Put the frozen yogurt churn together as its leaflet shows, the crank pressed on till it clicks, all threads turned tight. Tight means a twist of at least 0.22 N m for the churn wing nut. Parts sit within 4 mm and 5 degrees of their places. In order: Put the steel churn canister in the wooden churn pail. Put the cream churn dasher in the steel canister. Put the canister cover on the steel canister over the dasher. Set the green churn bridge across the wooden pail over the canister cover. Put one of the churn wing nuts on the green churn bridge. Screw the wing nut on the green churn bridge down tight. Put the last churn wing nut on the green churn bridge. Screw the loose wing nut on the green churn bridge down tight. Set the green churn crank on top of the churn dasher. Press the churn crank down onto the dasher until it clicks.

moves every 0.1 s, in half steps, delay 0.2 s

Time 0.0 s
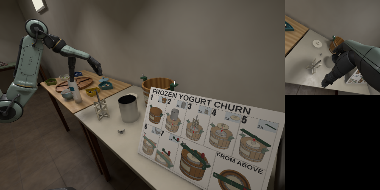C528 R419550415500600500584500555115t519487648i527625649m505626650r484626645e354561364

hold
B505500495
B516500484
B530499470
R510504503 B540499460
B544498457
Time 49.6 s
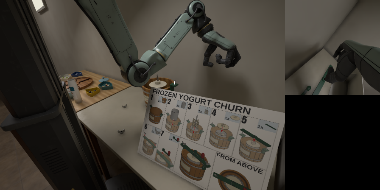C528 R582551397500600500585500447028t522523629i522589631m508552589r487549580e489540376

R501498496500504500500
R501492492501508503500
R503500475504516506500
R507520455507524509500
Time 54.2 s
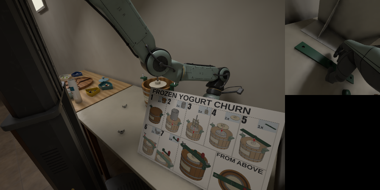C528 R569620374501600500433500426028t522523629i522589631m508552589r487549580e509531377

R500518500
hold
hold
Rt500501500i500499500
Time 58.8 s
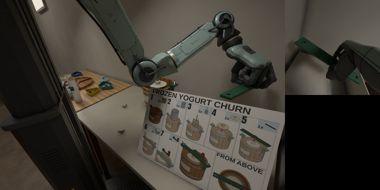C528 R594562365504600496553494415018t523531629i523582630m508554576r486551567e495539371

R450474545501462503500
R446476550501462503500
R443478553501464503500
R439480556501464503500
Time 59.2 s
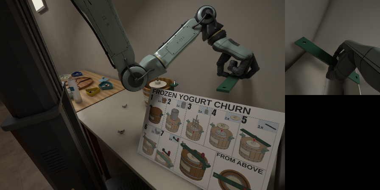C528 R584555375504600497575495434018t523530629i523582630m508554576r486551567e485542370

R438482559501462503500
R435484562503462503500
R432486564503462503500
R431488565501462503500
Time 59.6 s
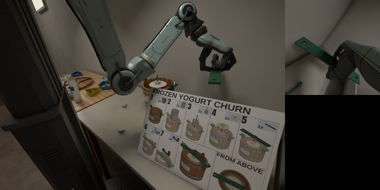C528 R571551387504600498591495459018t523530629i523582630m508554576r486551567e474544368

R433488568501462503500
R432490570503462503500
R431492572503462503500
R432494574501464503500
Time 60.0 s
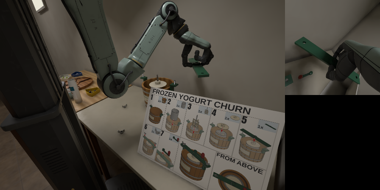C528 R556549402504600499599496487018t523530629i523582630m508554576r486551567e466545366

R434494575501464503500
R433498577501462503500
R436504576501462503500
R438508577501462503500
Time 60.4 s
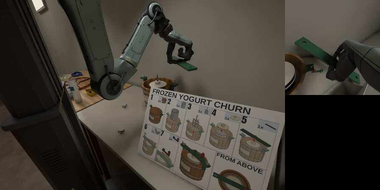C528 R541547418503600500599497516018t523531629i523582630m508554576r486551567e461545363

R439514575501462503500
R444524571501462503500
R448538568501462503500
R456556558501464503500
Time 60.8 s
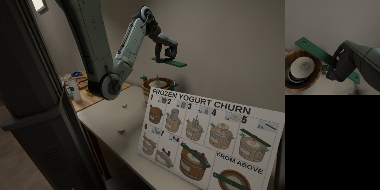C528 R527549435503600500590498544018t523531629i523582630m508554576r486551567e460545362

R465572546501466503500
R480570529501474503500
R491556512504484501500
R499532504504492501500
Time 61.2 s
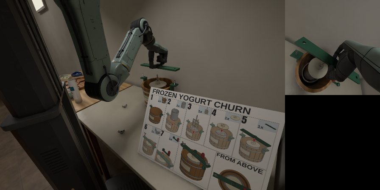C528 R517561448502600500574499568018t523531629i523582630m508554576r486551567e458545359

hold
hold
hold
R502500501
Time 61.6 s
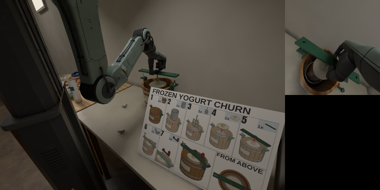C528 R516569449501600501568499573018t523531629i523582630m508554576r486551567e456545356

R503502503501502503500
R505504504500502504500
R505506504
R501508503
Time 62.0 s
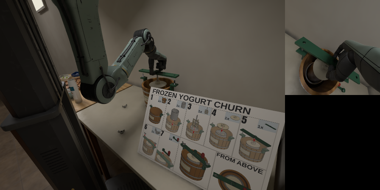C528 R516570450500600501569499573018t523531629i523582630m508554576r486551567e456545356

R500508500
R501508498
R501508498
R500508500
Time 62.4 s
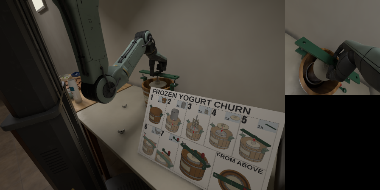C528 R517572450499600501569500573018t523531629i523582630m508554576r486551567e457545357

R500508500
R498508499
R498508499
R500508500
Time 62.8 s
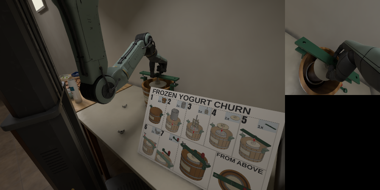C528 R517575450499600501569500573018t523531629i523582630m508554576r486551567e456545356

R500508500
R500508500
R500508500
R500508500
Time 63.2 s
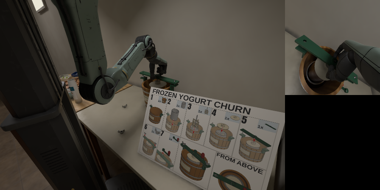C528 R517577450499600501569500573018t523531629i523582630m508554576r486551567e456545355

R501510498
R500498500
R498496499
hold
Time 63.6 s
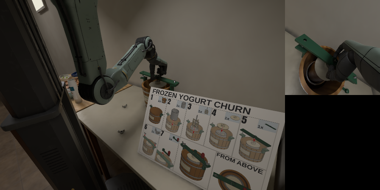C528 R517578450499600501569500573019t523530629i523582630m508554576r486551567e455545355

hold
hold
hold
R503494499
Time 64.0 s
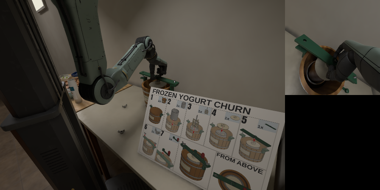C528 R516578450499600501569500573018t522530629i523582630m508554576r486551567e455545355

R503492499
hold
hold
hold
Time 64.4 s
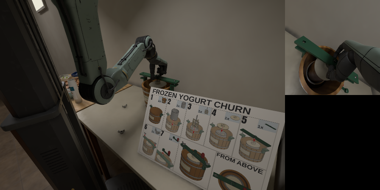C528 R517577450499600501569500573018t522530629i523582630m508554576r486551567e455545355

hold
R504500501
R504502501
R501502503
R499502502
R497500501
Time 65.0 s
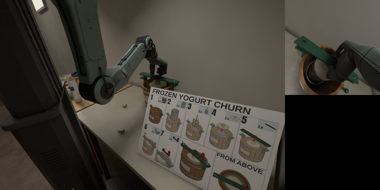C528 R517578450499600501569500573019t523530629i523581630m508554576r486551567e456545355

R496500499
R497500497
R500500496
R502502494
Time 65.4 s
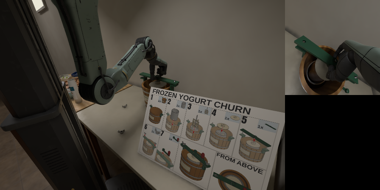C528 R517579450499600501569500573019t523530629i523582630m508554576r486551567e455545355

R503502497
R505502498
R504502500
R504502500
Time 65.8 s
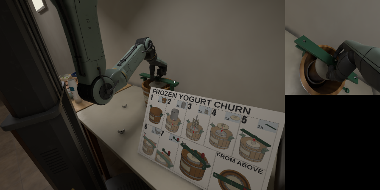C528 R517579450499600501569500573019t523530629i523582630m508554576r486551567e455545354

R504500501
R501500503
R499500502
R500500500
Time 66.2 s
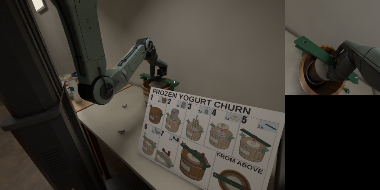C528 R517580450499600501569500573019t523530629i523581630m508554576r486551567e455545355

R501498498
hold
hold
R499502497
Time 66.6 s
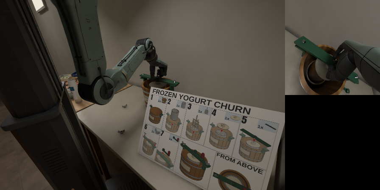C528 R517580450499600501569500573019t523530629i523582630m508554576r486551567e455545354

R498508499
R500506500
hold
hold
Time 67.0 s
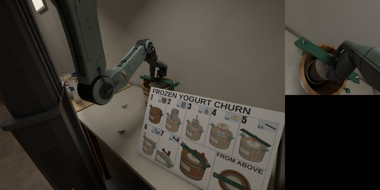C528 R517581450499600501569500573019t523530629i523582630m508554576r486551567e455545354

R500502500t499513495i502489495r500501500
Rt500509501i501493503
Rt501499512i498510516m500499504r500500502
Rt496476520i496532519m500499507r501498506
Rt498465516i497541511m500499512r501497509
Rt500464507m500499509r500500508
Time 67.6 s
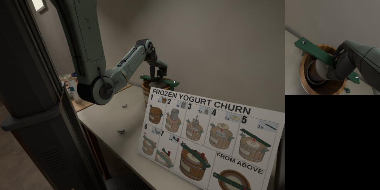C528 R517581450499600501569500573022t522529637i521587642m508553578r486551568e455545354

Rt500479500m500500506r500499507
Ri501504500
Rt498496499
Rt499499500i500498501
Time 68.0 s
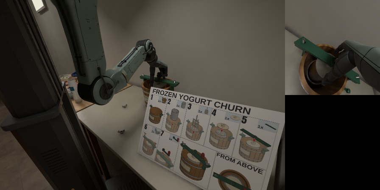C528 R517582450499600501569500573079t521490648i519624648m508552589r487549578e455545354

R500488500t500503501i500489502
R500472500t500508501i500486502
R500448500t500510501i500486501
R500422500t500511500i500489500
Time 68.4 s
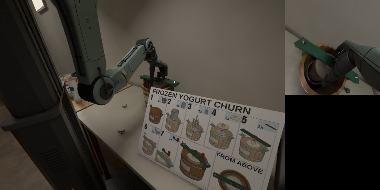C528 R517580450499600501569500573076t520490648i520618650m508553589r487549580e455545354

R500416500t500510500i500490500
R500430500t500509500i500490500
R502456501t500509500i500490500
R500484500t500509500i500489500
